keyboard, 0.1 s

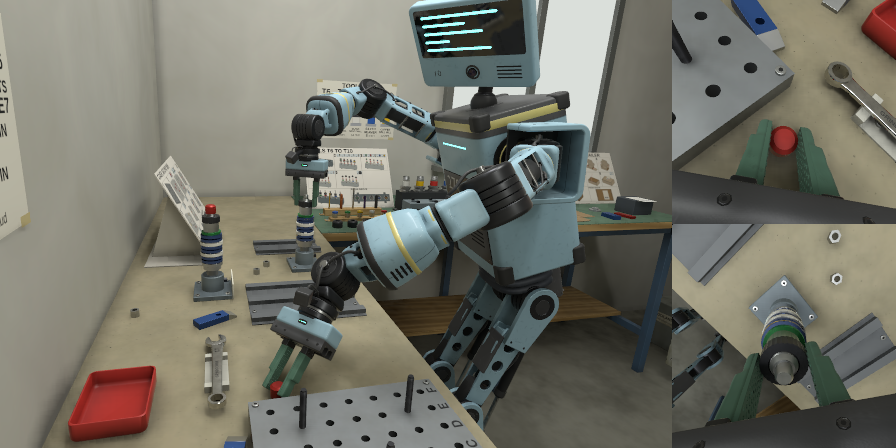R -74 269 1236, 0 100 0, -98 0 21, 41. L -75 445 630, -42 71 -57, -80 1 60, 24. Base. Camera 463, 1 26 97, 100 -4 0

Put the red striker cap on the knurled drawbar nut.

R> z19 L> r12 x15
